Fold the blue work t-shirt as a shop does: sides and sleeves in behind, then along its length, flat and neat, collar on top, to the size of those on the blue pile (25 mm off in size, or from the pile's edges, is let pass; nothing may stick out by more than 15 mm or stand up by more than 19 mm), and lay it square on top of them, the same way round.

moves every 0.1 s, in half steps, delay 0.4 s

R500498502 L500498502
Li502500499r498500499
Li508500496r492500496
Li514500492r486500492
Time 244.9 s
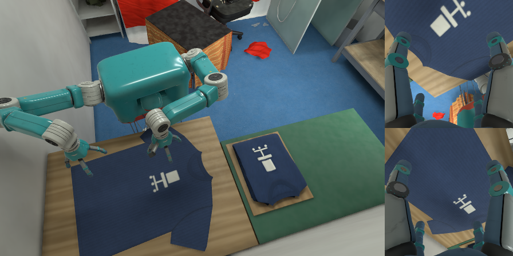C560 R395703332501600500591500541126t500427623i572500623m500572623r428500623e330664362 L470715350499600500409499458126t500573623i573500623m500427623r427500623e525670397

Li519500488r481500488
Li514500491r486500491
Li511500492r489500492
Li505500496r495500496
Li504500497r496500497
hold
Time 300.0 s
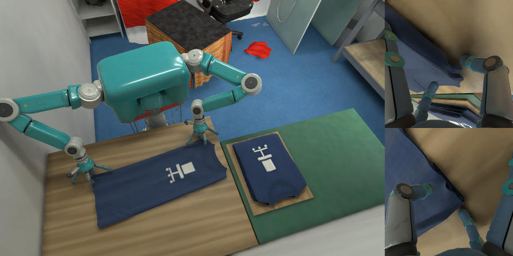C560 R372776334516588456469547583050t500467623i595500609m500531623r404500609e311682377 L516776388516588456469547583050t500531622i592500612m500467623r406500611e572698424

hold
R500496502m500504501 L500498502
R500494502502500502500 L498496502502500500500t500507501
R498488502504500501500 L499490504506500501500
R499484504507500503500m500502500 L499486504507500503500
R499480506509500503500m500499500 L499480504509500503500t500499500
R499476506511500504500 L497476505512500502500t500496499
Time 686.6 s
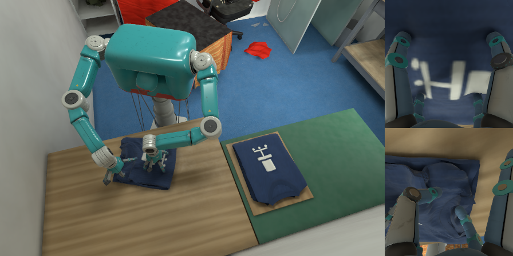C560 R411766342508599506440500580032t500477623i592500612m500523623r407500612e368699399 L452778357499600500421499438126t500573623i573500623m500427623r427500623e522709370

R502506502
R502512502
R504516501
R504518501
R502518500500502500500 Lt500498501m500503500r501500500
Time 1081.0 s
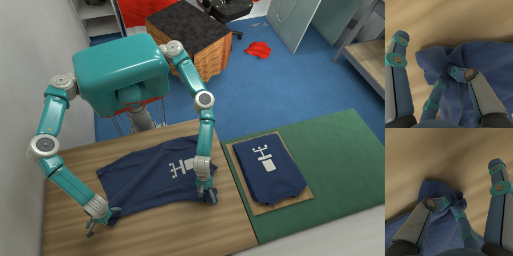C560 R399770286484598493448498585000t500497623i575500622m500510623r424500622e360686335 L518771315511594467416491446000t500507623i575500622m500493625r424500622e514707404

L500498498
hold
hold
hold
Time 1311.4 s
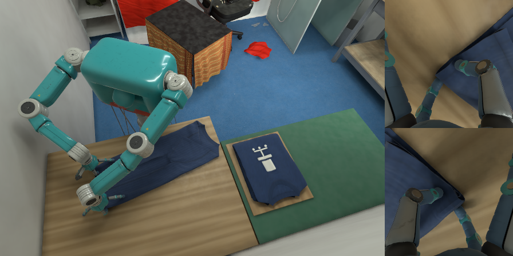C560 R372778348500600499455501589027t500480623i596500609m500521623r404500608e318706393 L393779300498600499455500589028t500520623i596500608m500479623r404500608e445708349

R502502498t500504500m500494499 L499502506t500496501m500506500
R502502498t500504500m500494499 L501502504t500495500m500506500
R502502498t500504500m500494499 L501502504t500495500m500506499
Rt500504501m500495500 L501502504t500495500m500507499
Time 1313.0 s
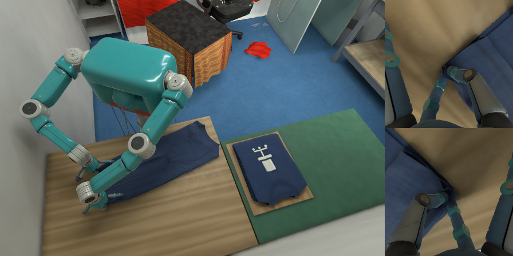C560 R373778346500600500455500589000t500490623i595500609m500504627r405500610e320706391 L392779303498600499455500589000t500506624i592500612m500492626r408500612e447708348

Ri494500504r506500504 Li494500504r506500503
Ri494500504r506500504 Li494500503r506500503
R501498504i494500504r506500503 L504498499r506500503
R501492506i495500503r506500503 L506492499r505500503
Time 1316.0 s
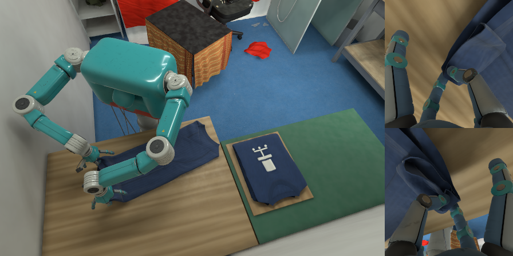C560 R381761355509599507456497590000t500493622i575500622m500505626r425500622e317699392 L404761303500599487456511589000t500505624i576500622m500492626r425500622e471695337

R535462519507500491500 L535462519491500495500
R535464519507500491500 L534464521491500495500
R535464519507500491500 L534464521491500497500
R535466519507500491500 L537464521491500497500
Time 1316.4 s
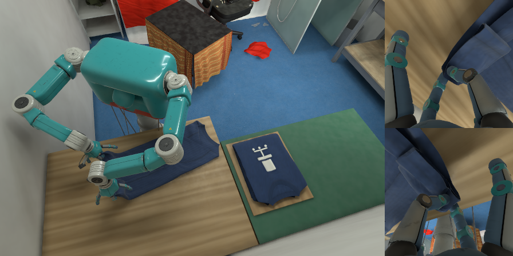C560 R388753359516598513456495589000t500493622i575500622m500505626r425500622e318697391 L412753307502598480455519587000t500505624i576500622m500492626r425500622e480688335

R535466519507500491500 L537464521493500497500
R535466519505500493500 L536466521493500495500
R537466519503500493500 L536466521493500495500
R537466521505500493500 L537466521493498497500
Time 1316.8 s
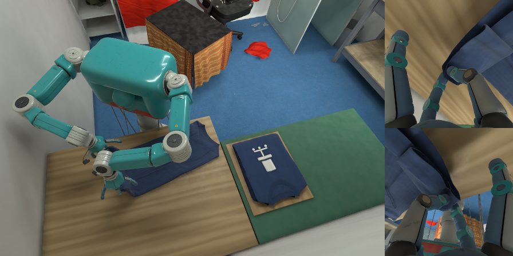C560 R396746363523596518455494589000t500493622i575500622m500505626r425500622e321695389 L419746311504596473456526586000t500505623i576500622m500492626r425500622e488682335

R537468521505500493500 L537468521493498497500
R539468520503500495500 L538468523493500497500
R540470522503500495500 L540468522495500497500
R540472522 L540472522
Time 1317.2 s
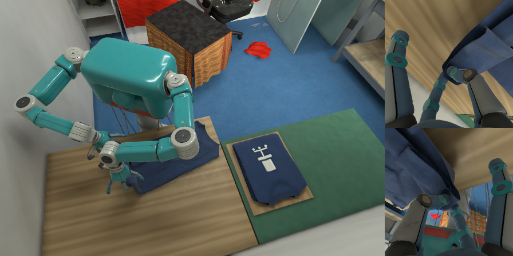C560 R404738367528593522454493589000t500493622i575500622m500505626r425500622e324694388 L427738315507594467457532584000t500505623i576500622m500492626r425500622e495676337

R539474520 L539474520
R537476519 L537476519
R535478519 L533478519
R529482516 L529480516
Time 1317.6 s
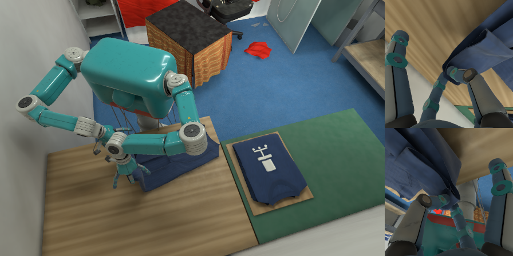C560 R413731372532591526454492588000t500493622i575500622m500505626r425500622e330691385 L437731320509592463457537582000t500505623i576500622m500492626r425500622e505671339

R524484513 L524484513
R520488511 L522488511
R518490509 L518490509
R511492506 L511492506
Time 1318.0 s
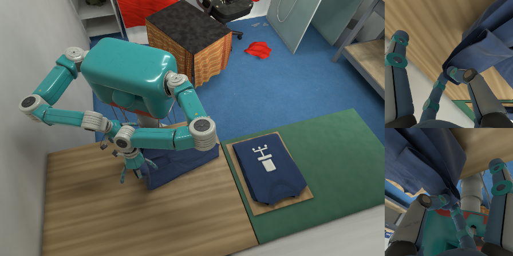C560 R421727376533591526454492588000t500493622i575500622m500505626r425500622e335689384 L444727323509592463457537582000t500505623i576500622m500492626r425500622e511669342

R507494503 L507494505
hold
hold
hold
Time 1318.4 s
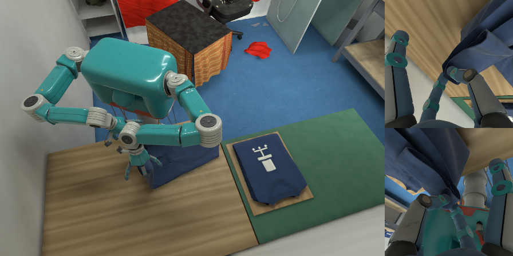C560 R426725378532591526454491588000t500493622i575500622m500505626r425500622e339687383 L449724326509592463457537582000t500505623i576500622m500492626r425500622e516667344

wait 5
R500496502498502500500 L498496500
R498496502 B499500502
R498498500 L496496499 B498500504
R498498498 L495498497498502500500 B498500506
R495498497 L495498495 B497500508
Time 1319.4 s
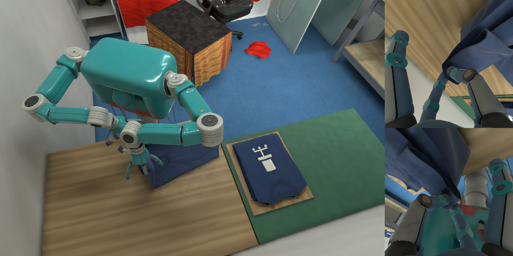C560 R426724378533591526454491588000t500493622i575500622m500505626r425500622e339687383 L449724326509592463457537582000t500505623i576500622m500492626r425500622e516667345

R493496495500502500500 L493498493500502500500 B496500511
R493496495500504500500 L489496492500502500500 B496501513
R491498491500504500500 L484496490500504500500 B495501513
R488498488500504500500 L480498487500504500500 B494502515
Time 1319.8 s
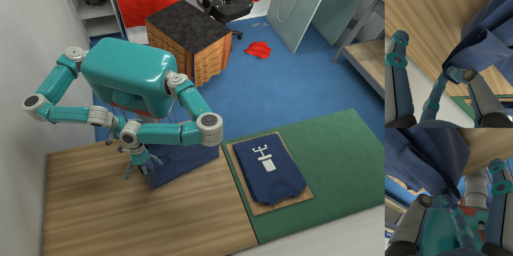C560 R426724378533591525454492589000t500493622i575500622m500505626r425500622e339686383 L449724326509592463457537582000t500505623i576500622m500492626r425500622e516667345

R486496490500504500500 L478496485498504500500 B493502516
R486496490500506500500 L475496483498506500500 B493503518
R484498486500506500500 L475496482500506500500 B492503521
R483498484500506500500 L473498480500506500500 B491504523
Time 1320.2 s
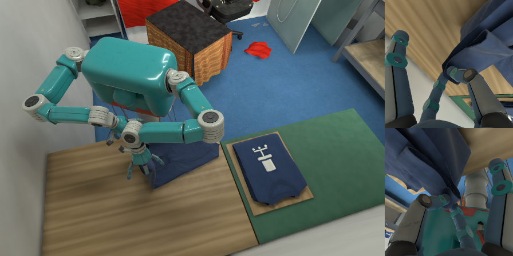C560 R427724378532591525453492588000t500493622i575500622m500505626r425500622e340686383 L450724326510592463456537582000t500505623i576500622m500492626r425500622e517668349

R484498486500506500500 L471496480500506500500 B491504526
R482496485500506500500 L470496478498506500500 B491505529
R481496483500506500500 L470498476498506500500 B490506530
R479498483500508500500 L466498475500508500500 B489506531
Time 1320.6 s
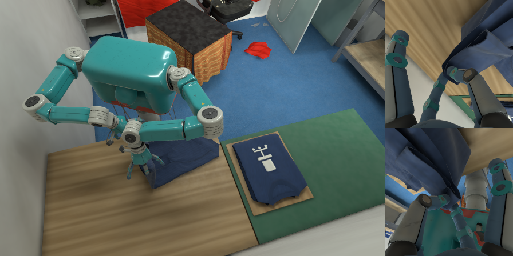C560 R427724378532591526453492588000t500493622i575500622m500505626r425500622e340687383 L451724326510592463456537582000t500505623i576500622m500492626r425500622e517668354

R477498483500508500500 L464496477500510500500 B489507534
R479498483500508500500 L464496475498508500500e464498489 B488508535
R479496479500508500500 L461498471498508500500 B487509535
R475496482498510500500 L460496474500510500500 B486510538
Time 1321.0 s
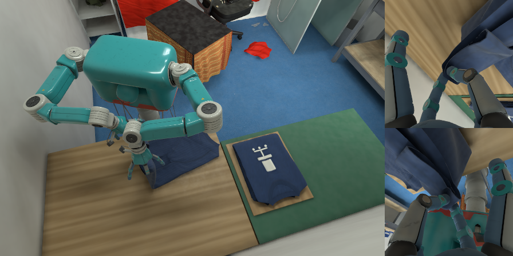C560 R427724378532591526452492588000t500493622i575500622m500505626r425500622e341687383 L451724326510592463455537581000t500505623i576500622m500492626r425500622e516670362

R477496483498510500500 L462494475500510500500 B486511539
R477498483500508500500 L462496475498508500500 B486511541
R477498481500508500500 L462498473498508500500 B486512541
R475498482500508500500 L460498474498508500500 B486513541
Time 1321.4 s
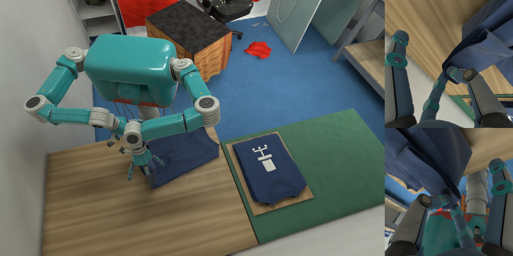C560 R427724377532591526452492587000t500493622i575500622m500505626r425500622e341687382 L451724325510592463455538581000t500505623i576500622m500492626r425500622e515670367

R475496483500508500500 L460496476498510500500 B486514541
R475496483500510500500 L460496476500510500500 B486515541
R477498483500510500500 L460496476500510500500 B486516541
R477498483500508500500 L460496476498508500500 B486517541
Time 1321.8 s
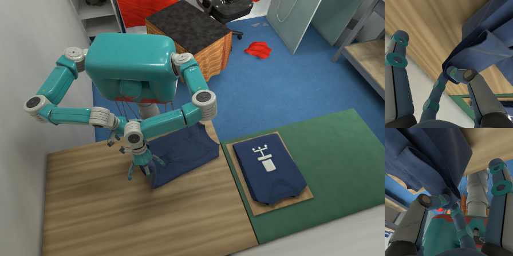C560 R428724377532591526452492588000t500493622i575500622m500505626r425500622e341687382 L452724325510592463455538581000t500505623i576500622m500492626r425500622e512671375

R478496485500508500500 L462496477498508500500 B486518541
R478496487500508500500 L463496479500508500500 B487519540
R478498489500508500500 L463496481500508500500 B488519539
R478498487500508500500 L464496479498508500500 B488521534
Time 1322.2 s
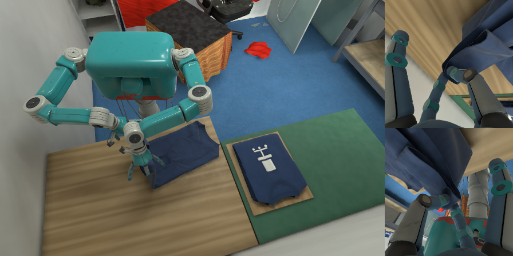C560 R427724377532591526453492588000t500493622i575500622m500505626r425500622e341687381 L452724325510592463456537582000t500505623i576500622m500492626r425500622e508672383

R476498489500508500500 L463496481498508500500 B488522531
R477496493500508500500 L461494486498508500500 B489522532
R483496494500508500500 L470496488500508500500 B490523531
R484498490500506500500 L476498485500506500500 B490524526
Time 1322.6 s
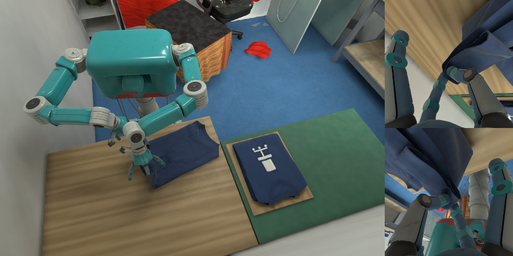C560 R428724377532591526452492587000t500493622i575500622m500505626r425500622e341687380 L452724325510592463455537581000t500505623i576500622m500492626r425500622e504674390

R483498492500506500500 L472496488498506500500 B491525523
R482496499500506500500 L471494494498506500500 B492525523
R488496498500504500500 L481496493500504500500 B493526518
R488498498500504500500 L479498493500504500500 B494526515
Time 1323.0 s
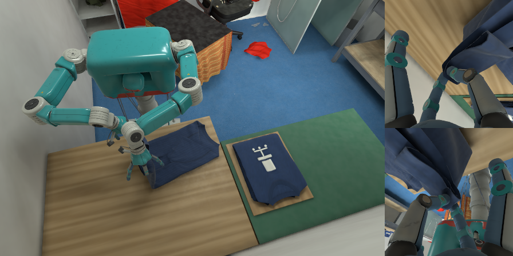C560 R427724378532591526453492588000t500493622i575500622m500505626r425500622e340687380 L451724325510592463456537582000t500505623i576500622m500492626r425500622e498675395

R488496500500504500500 L479496497498504500500
R488496502500504500500 L482496499498504500500
R490498503500504500500 L484496498500504498500
R490498501500504500500 L482496499500504498500
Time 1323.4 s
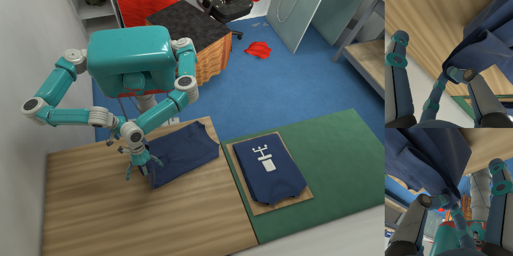C560 R427724378533591526454492588000t500493622i575500622m500505626r425500622e339687379 L450724325509592463456537582000t500505623i576500622m500492626r425500622e494676399

R492496501 L488498500500502500500
hold
R498498502 L500498500
L498496502
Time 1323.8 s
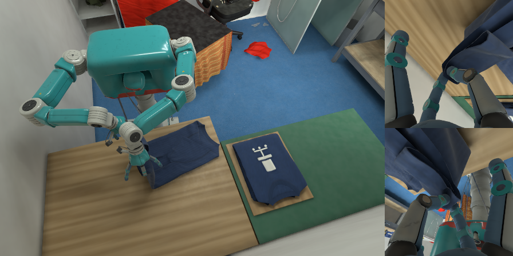C560 R426724378533591525455492589000t500493622i575500622m500505626r425500622e338687378 L448724325509592462458538582000t500505623i576500622m500492626r425500622e491676400

L498496502500502500500
L498496502
hold
B500500500
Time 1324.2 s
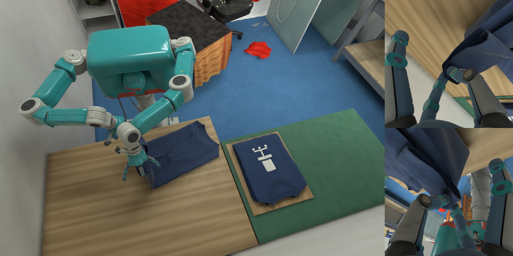C560 R425724378533591525456491589000t500493622i575500622m500505626r425500622e337687379 L447724325509592463458537583000t500505623i576500622m500492626r425500622e489677400

L500496502
hold
R501496504 L501496506
hold
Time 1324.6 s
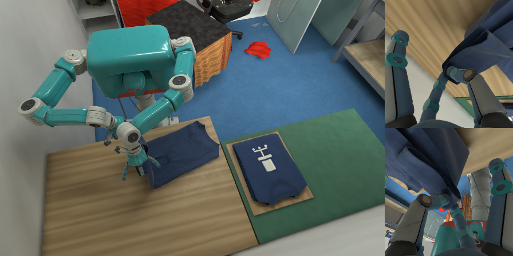C560 R425724378533591525456491589000t500493622i575500622m500505626r425500622e337687379 L447724325508592463459537583000t500505623i576500622m500492626r425500622e489677400

L500498500
hold
hold
R499496504
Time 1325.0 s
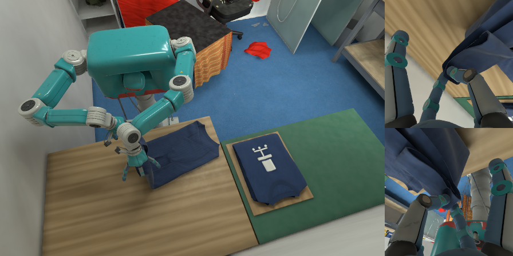C560 R425724378533591525456491589000t500493622i575500622m500505626r425500622e337687378 L447724325508592463459537583000t500505623i576500622m500492626r425500622e489677400

hold
hold
hold
hold
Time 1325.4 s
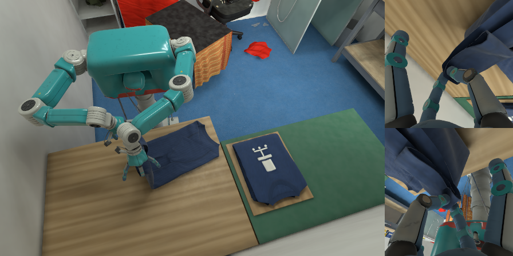C560 R425724378533591525456491589000t500493622i575500622m500505626r425500622e337687378 L447724325508592463459537583000t500505623i576500622m500492626r425500622e489677400

hold
hold
hold
hold
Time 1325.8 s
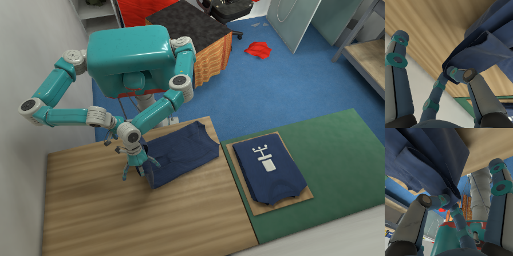C560 R425724378533591525455491589000t500493622i575500622m500505626r425500622e337687378 L447724325508592463459537583000t500505623i576500622m500492626r425500622e489677400

hold
hold
hold
hold
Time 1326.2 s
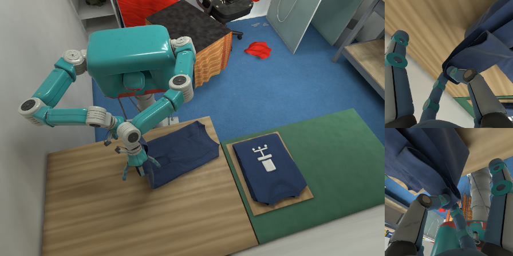C560 R425724378533591525456491589000t500493622i575500622m500505626r425500622e337687378 L447724325508592463459537583000t500505623i576500622m500492626r425500622e489677400

hold
hold
R503498504 L503496504
R507498507 L507496505
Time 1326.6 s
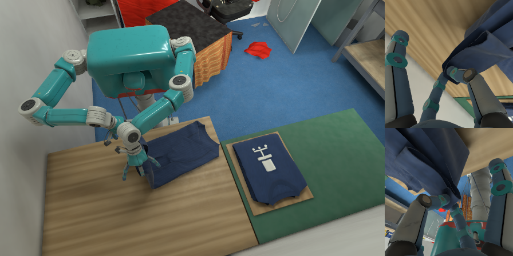C560 R425724378533591525456491589000t500493622i575500622m500505626r425500622e337687378 L447724325508592463459537583000t500505623i576500622m500492626r425500622e489677400

R514496510 L515498508
R520496513 L522498513
R527498516 L529498518
R532498522 L536500521500498500500
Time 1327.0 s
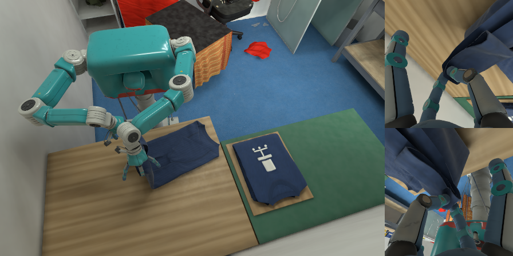C560 R425724378533591525456491589000t500493622i575500622m500505626r425500622e337687378 L447724325508592463459537583000t500505623i576500622m500492626r425500622e489676400

R538498525500498500500 L540500524
R542500524 L542500526
R542500524 L546500525
R542500524 L546500523
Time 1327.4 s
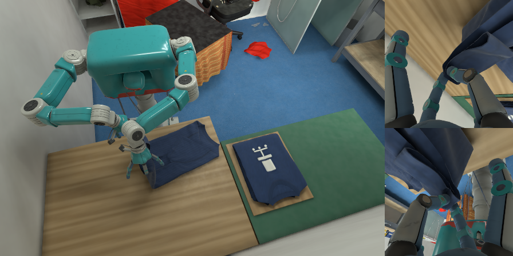C560 R429724380533591525455491589000t500493622i575500622m500505626r425500622e341687378 L452724327508592462459537583000t500505623i576500622m500492626r425500622e496676400

R542500526 L544500524500498500500
R542502524498498498500 L542502526
R542502524 L544502526
R542502524500500500500 L544504524
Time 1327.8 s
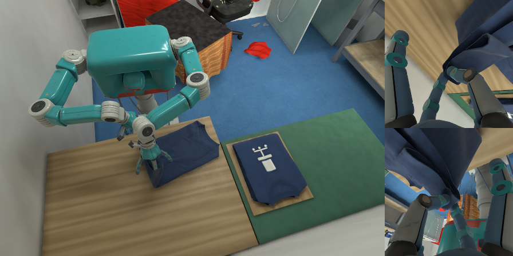C560 R438725385533591526455491589000t500493622i575500622m500505626r425500622e349687377 L461725332509592462458538583000t500505623i576500622m500492626r425500622e508675402

R542504524 L544504524
R542506522 L544506524
R542506522 L544506524
R540508522 L542508524502500500500
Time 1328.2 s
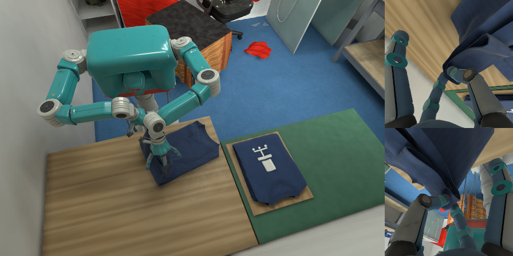C560 R449726391533591526454492588000t500493622i575500622m500505626r425500622e361686377 L472726338509592462457538582000t500505623i576500622m500492626r425500622e522674407

R538508523 L540508522
R535508519 L536508521
R529506516 L531506518
R522504515 L522504515
